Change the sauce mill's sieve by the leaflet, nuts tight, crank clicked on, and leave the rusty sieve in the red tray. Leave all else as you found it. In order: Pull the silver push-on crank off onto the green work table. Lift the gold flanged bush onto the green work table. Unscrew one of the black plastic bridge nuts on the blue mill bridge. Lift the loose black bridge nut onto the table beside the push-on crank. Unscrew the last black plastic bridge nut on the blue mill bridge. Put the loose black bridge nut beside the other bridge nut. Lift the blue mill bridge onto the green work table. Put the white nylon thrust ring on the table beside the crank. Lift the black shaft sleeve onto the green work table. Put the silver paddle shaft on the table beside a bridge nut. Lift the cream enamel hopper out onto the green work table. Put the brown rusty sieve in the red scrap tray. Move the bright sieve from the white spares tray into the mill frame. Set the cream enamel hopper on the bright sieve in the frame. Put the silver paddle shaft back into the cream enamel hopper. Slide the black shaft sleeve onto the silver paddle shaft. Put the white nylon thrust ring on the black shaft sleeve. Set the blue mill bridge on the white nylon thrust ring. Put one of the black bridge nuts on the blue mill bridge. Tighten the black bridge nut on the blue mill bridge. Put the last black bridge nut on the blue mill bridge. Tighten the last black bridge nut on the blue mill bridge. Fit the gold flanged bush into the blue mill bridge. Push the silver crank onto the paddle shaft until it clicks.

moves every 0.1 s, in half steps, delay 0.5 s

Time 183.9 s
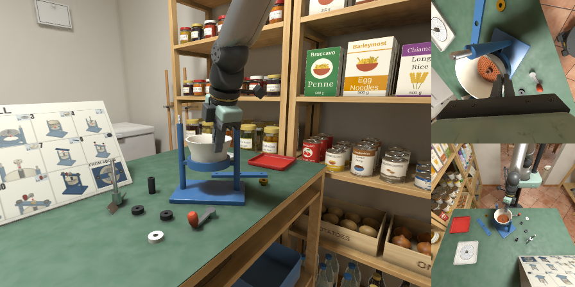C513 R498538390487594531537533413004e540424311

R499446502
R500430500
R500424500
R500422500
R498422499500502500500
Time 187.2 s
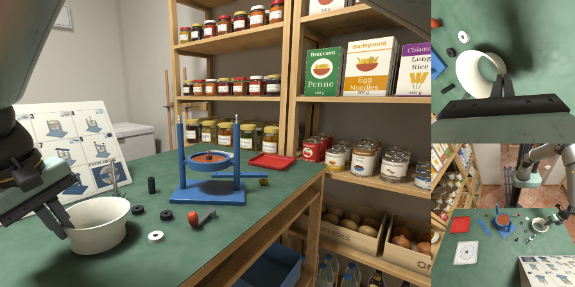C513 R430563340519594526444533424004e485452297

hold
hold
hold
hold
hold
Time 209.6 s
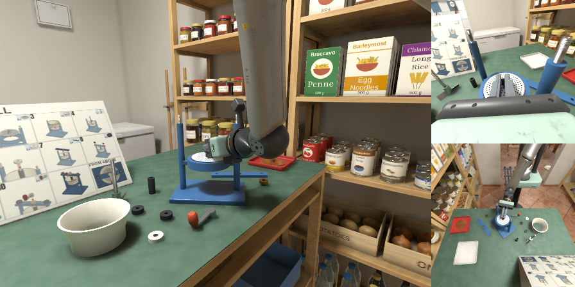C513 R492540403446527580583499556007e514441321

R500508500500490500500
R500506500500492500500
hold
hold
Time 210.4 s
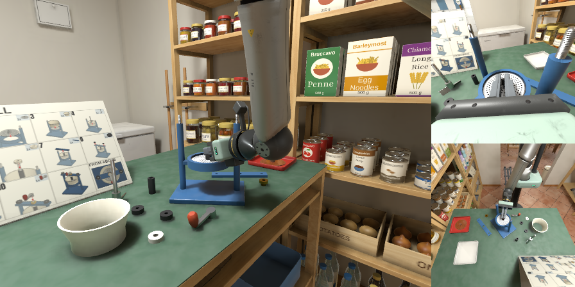C513 R492542403441528576579500561007e516443324

hold
hold
hold
R504488493
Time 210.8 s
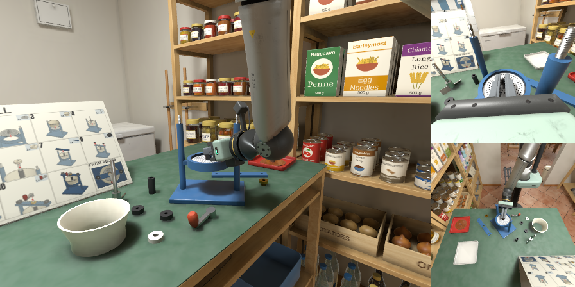C513 R492542403441528576579500562035e516443324

R508478486500498500500
R503470474497488498500
R493468459491474495492
R468474443485452489500
R442486428481432485500
R434498426481420477500
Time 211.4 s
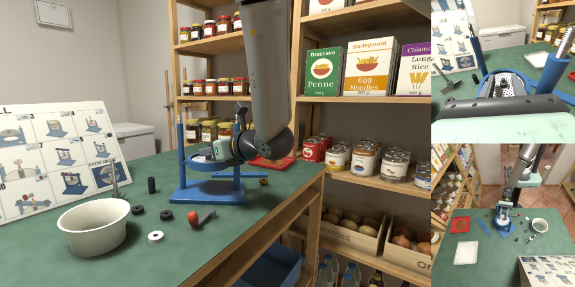C513 R493540402441528576579500562036e517441322

R437504425483416474500e497502498
R441506430485418473500e477514503
R446510433489418471500e465522510
R452512438494416469500e455530511
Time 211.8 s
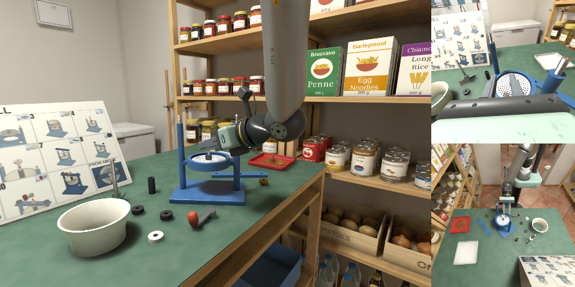C513 R488535391425537554559501581028e525433317

R456512440497416468500e447536509
R458512444502418469500e441540503
R460512449507418472500
R462514453512418475500
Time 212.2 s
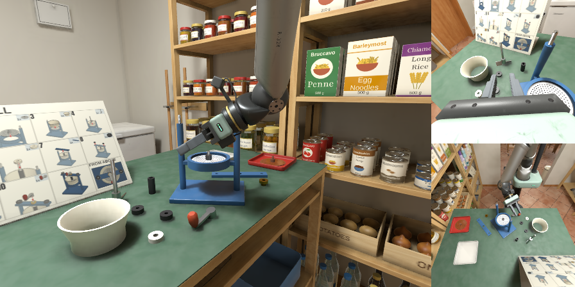C513 R474535375417556498502506600028e521435317

R463514456515418474500
R463514460518418476500
R462514465523418481500
R461514467525418484500
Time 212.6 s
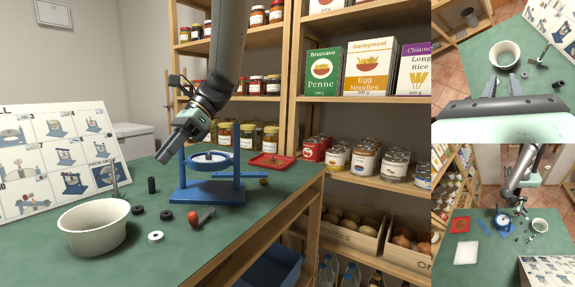C513 R465538363450573454444513582028e509443318

R458514469528420488500
R452518471530420492500e448510429
R448518470530420496500e457504422
R442520469530418501500
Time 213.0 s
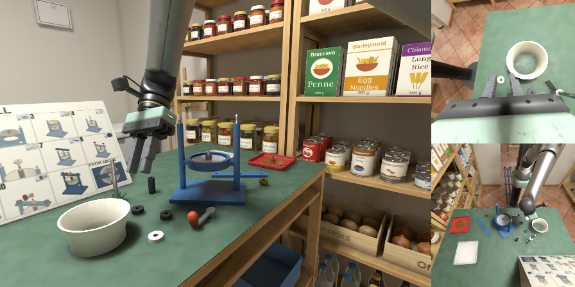C513 R457541353498585448408519535028e495450312

R439524470529420505500
R437528469527424509500
R439530470525432509500
R456528477516452509500
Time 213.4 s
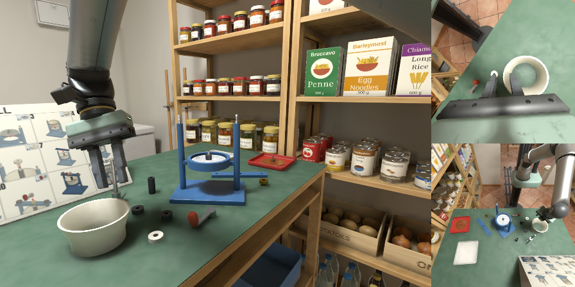C513 R447544347530593477406525479028e484453297

R474522485508472507500
R489512496504486505500
hold
hold
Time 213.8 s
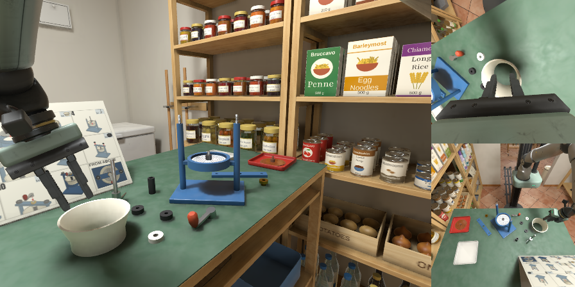C513 R435549340530595512427530438028e481451285

hold
hold
R503510502
R506522506
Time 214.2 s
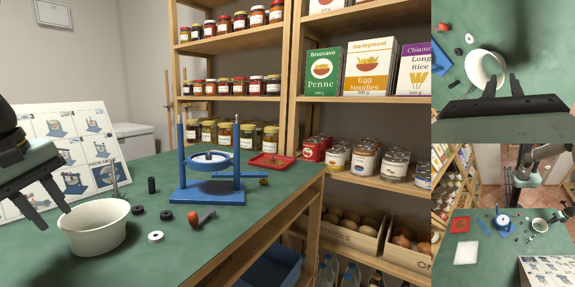C513 R428554337520594527444533424028e480451278

R507536511
R509544512501500498500
R508536509
R506520506
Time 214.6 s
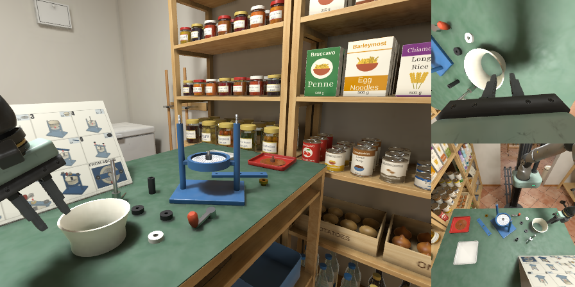C513 R428554337520594527444533424028e480451279

R502508504
hold
hold
R500500500500502500472
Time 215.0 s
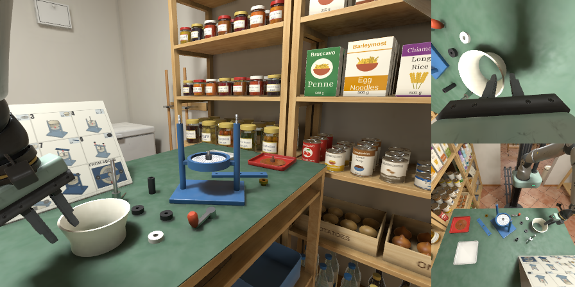C513 R430563339520594527444534424028e478455280

hold
hold
hold
hold
hold
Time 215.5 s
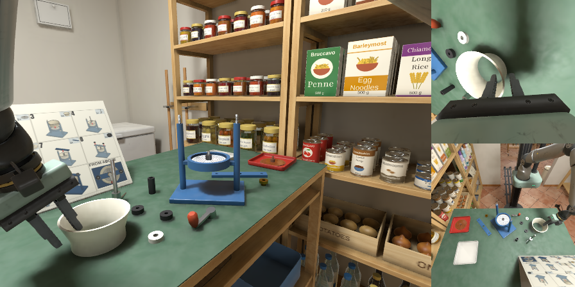C513 R430564340520594527444534424028e477455281

hold
hold
R498486499
R502470501500498500500
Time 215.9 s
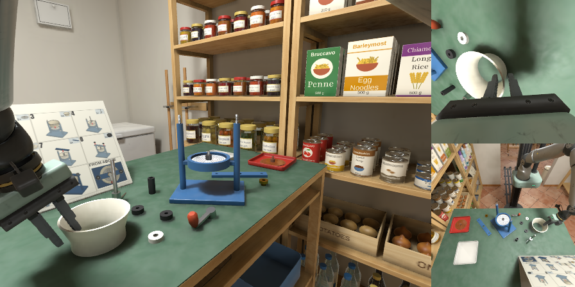C513 R430564340521594527444534425007e477455281

R513448510500492500500
R524430518500486500500
R535420527500480500500
R546418533501478498500
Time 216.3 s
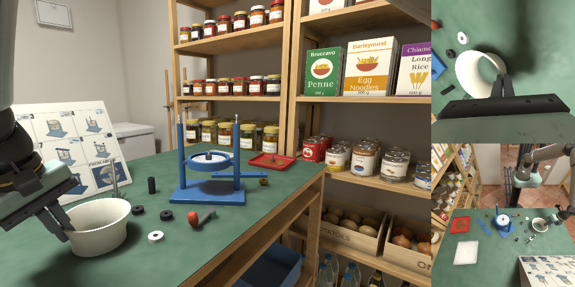C513 R430564340521594527444534425003e477455281

R552420539501476498500
R555422541501474498500
R557426542501472498500
R559428543500470500500
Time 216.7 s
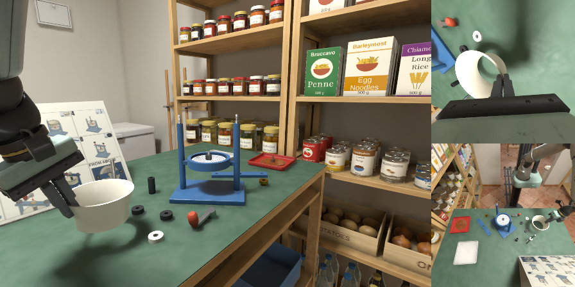C513 R435549343517594528452533419003e486444281

R560430544500470500500
R562432545501470498500
R562436545501470498500
R566440547501470498500
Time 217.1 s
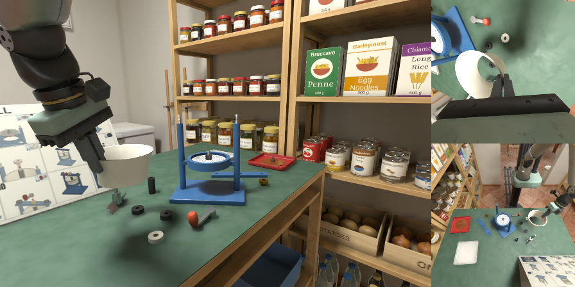C513 R445534351512594531467533412003e497434283

R567442548503470499500
R569446549502470501500
R572454552500470500500
R575462554501472498500
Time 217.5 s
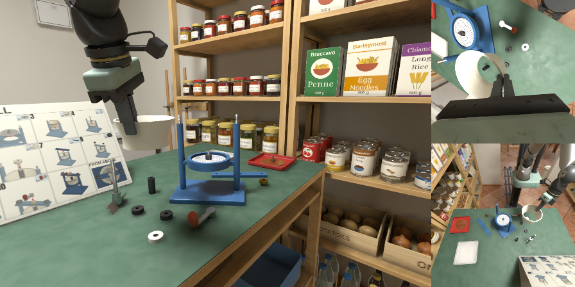C513 R461517362504594533492533406003e517422286

R578476556503474499500
R579492554502476501500
R571518549500478500500
R558536540501482498500
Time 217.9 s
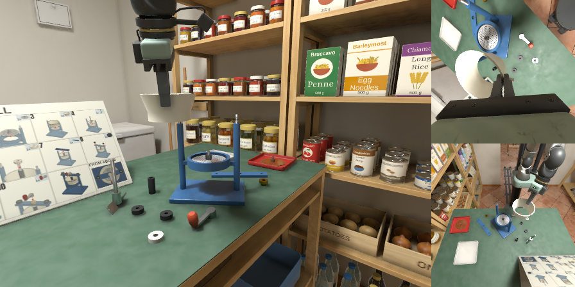C513 R474506372497594533511534406003e527418286

R538536526503488499500
R520526514502494501500
R507514504500496500500
hold
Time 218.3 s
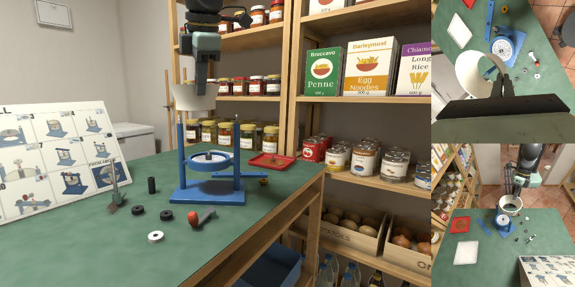C513 R493504385489594532532533411003e537417291

hold
hold
hold
hold
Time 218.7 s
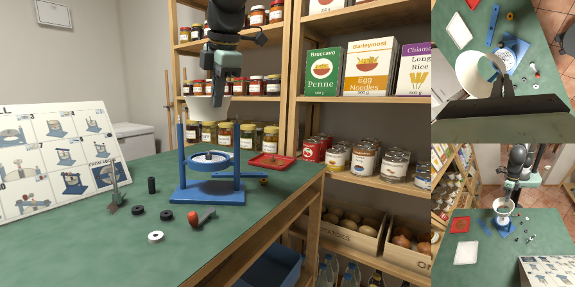C513 R499510389488594531537534413003e537417294

hold
R497510501
R496526500501500498500
R497546501e478510515
R500560500
R500566500
R500568500
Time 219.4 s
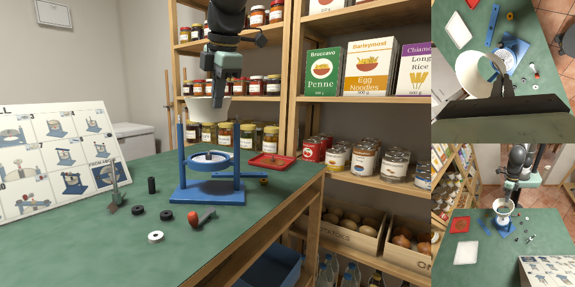C513 R499510389488594531538534414003e537418295

R500562500
R502552501
R501536498
R501524498
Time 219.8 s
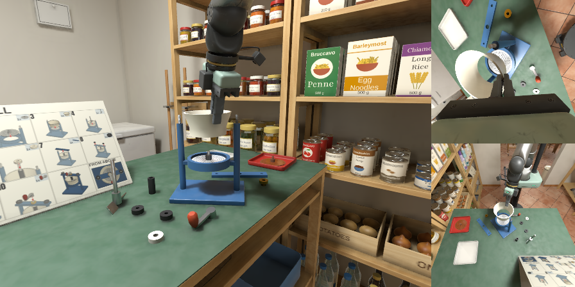C513 R498524389489594531538533414003e532420299

R500514500
R500512500
R499514502
hold
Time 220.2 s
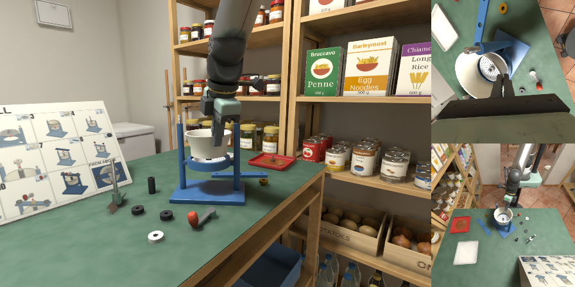C513 R498536389489594531538533414003e530424305

hold
R499506502
R499498502
R501490503
R501484503
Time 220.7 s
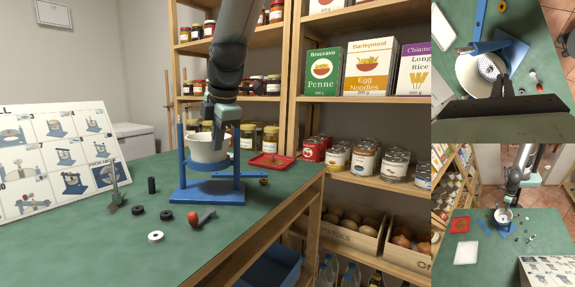C513 R498536389488594532538534414003e530424305

R502486501
hold
hold
hold
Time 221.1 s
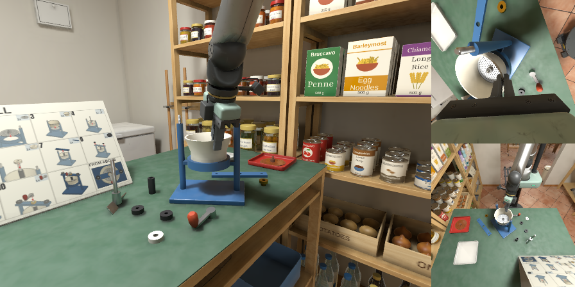C513 R498536389489594531538533414003e530424305

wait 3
R500504500
R500510500
R500514500
R500514500
R500510500
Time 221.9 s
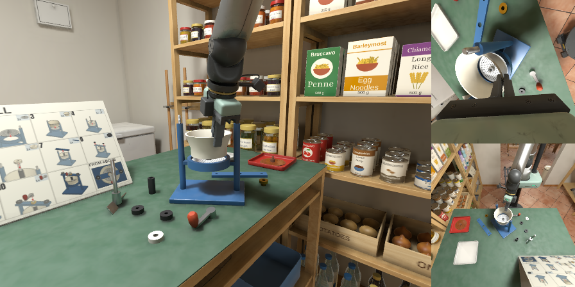C513 R498534390489594531538533414003e530423304

R500508500
hold
hold
hold
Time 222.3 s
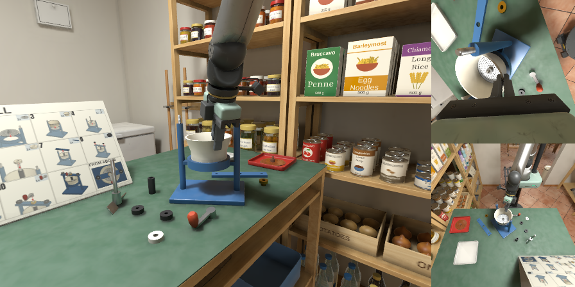C513 R498537390489594531538533414003e529424306

R500502500498500499525
hold
hold
hold
hold
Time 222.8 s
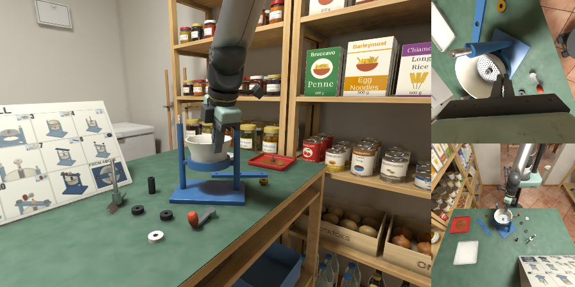C513 R498538390488594531538534414003e529424306

hold
hold
hold
hold
hold
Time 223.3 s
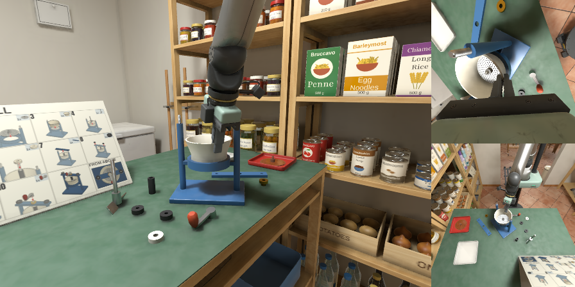C513 R498538390488594531538533413003e529425306

R502488497
R502472492
R502454485
R496444482498500499500
R469450482495502497500
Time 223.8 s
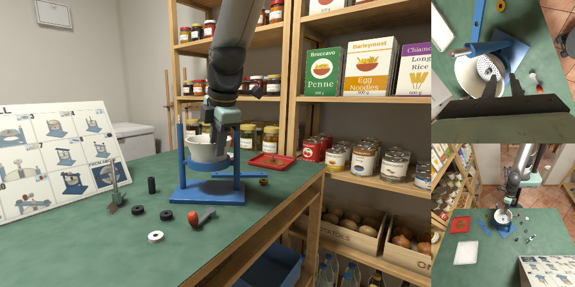C513 R498538390489594531538533413028e529425307

R436464487490502497500
R412482493489502496500
R400494498487502495500
R395506498487502495500e432540526
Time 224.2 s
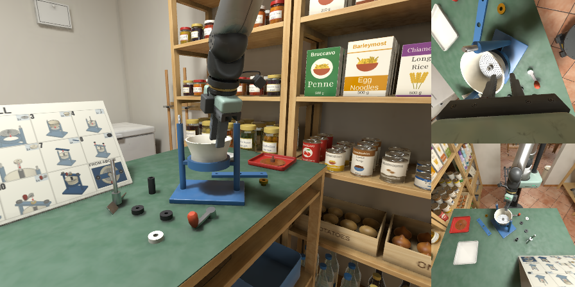C513 R498529387489595530538532413028e532421300

R396512501486504497500
R398516502484504496500
R400522503484502496500
R400526503486502497500
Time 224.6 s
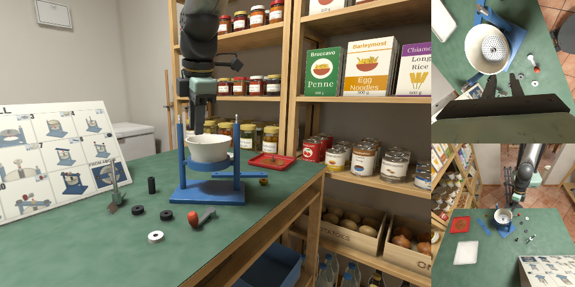C513 R481524385493597522537524410028e523424302

R401528504486504497500
R408534503489504496500
R418536502492502498500
R443528502494500499500
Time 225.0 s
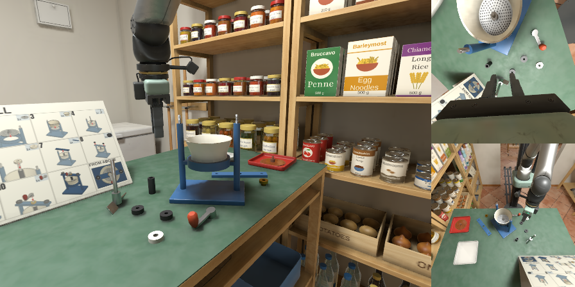C513 R458527385497599511536511407028e508437309

R470522504
R487512502499500502500
hold
hold
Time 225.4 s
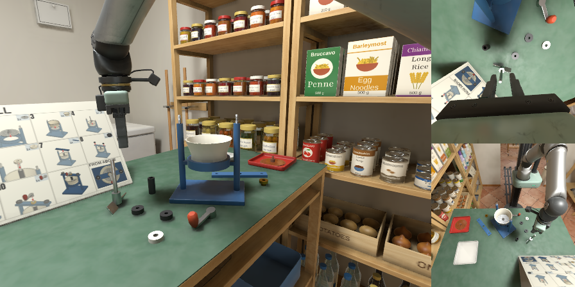C513 R437535385500600502534502406028e495455318

hold
hold
R502510501
R502524501
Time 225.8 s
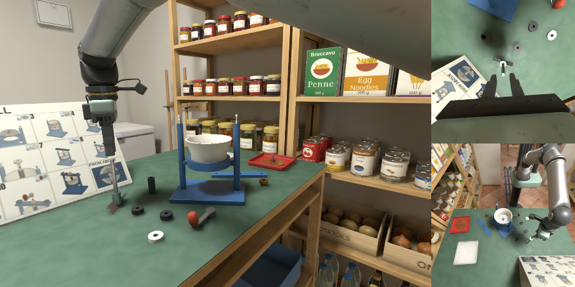C513 R433538385501600500534500406028e493461320

R500540500
R500550500
R500540500
R500522500
R500510500
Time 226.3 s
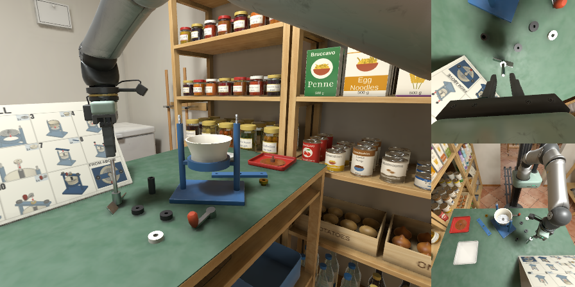C513 R433540385500600500534500406028e493462320

hold
hold
R501500498500500500472
hold
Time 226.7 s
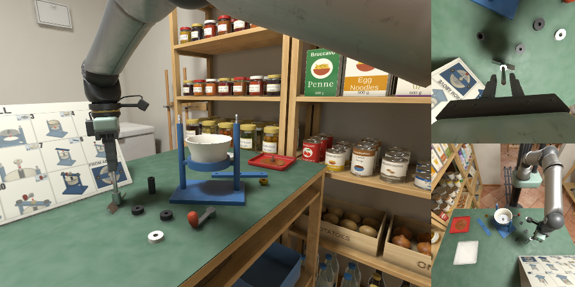C513 R433548385500600500534500406028e492464321

hold
hold
hold
hold
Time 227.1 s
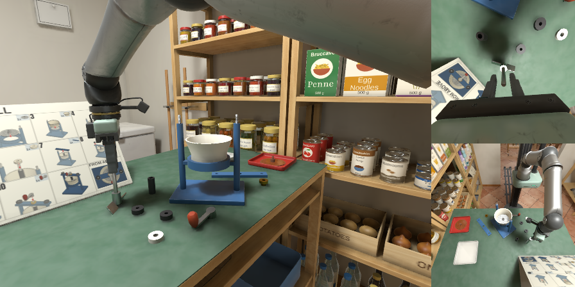C513 R433549385500600500534500406014e492465321

R500488500
R501474498
R513458489500502500500
R525444480
R542430475
R556420479500502500500e537424463
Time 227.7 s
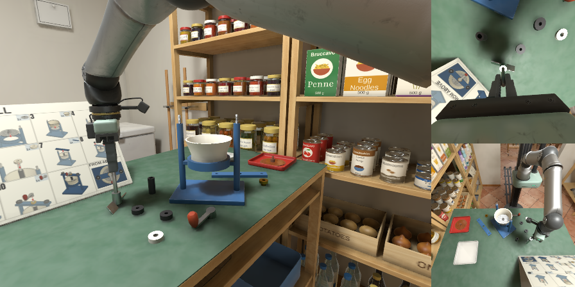C513 R433548385500600500534500406009e492464321

R565418486
R569420491
R575424501498502499500
R577426507498504499500
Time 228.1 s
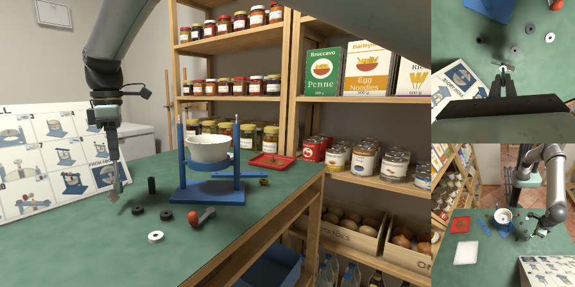C513 R437538382500600500533500406009e494457318

R578430512500504500500
R581434519
R585442525501502498500
R585450532
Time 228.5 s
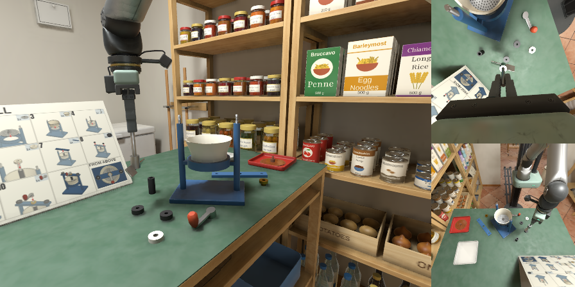C513 R454519380500600500532500405009e507438310

R585460541498502499500
R583474552
R567502561500502500500
R547522559
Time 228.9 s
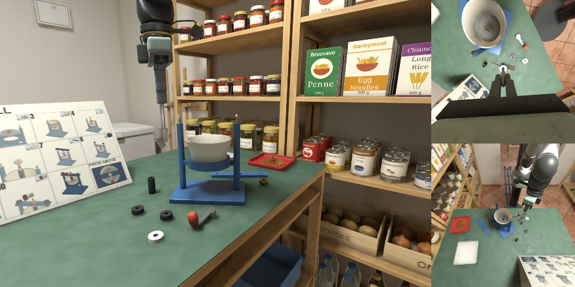C513 R470506383500600500530500405009e516431307

R525528544500502500500
R510522527
R500512512
hold
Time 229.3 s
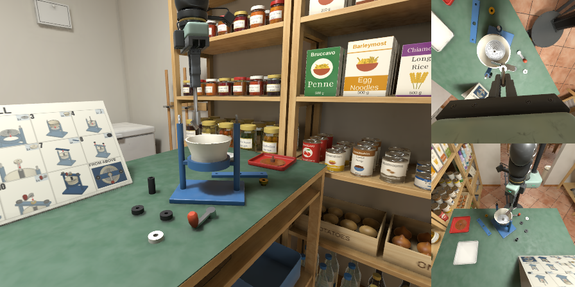C513 R490499395500600500528500404009e524430312

R500500500
hold
hold
hold
